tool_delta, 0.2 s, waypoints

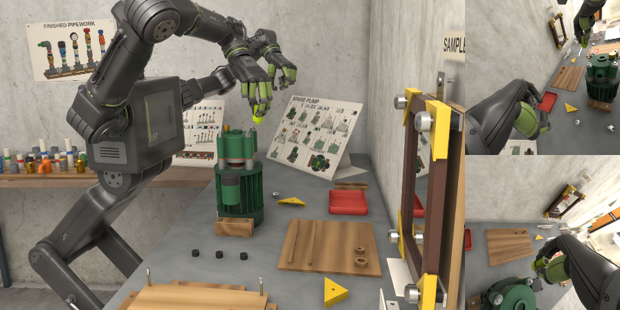R 58 159 1051, 1 100 0, 50 0 -86, 11, tips 15 35 124, 24 59 124, 3 62 126, -10 43 56, -22 42 51. L 144 150 1369, -9 97 -24, -57 15 81, 8, tips 18 -30 106, 18 -64 108, 6 -44 74, -10 -40 66, -22 -39 60. Base. Camera 487, -1 25 97, 100 5 0

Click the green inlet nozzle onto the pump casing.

R483420508501499518489t502524491i498489496m502482490r500500499l501499501 L500500500500500500501t500500500i500500500m500500500r500500500l500500500 B500500500
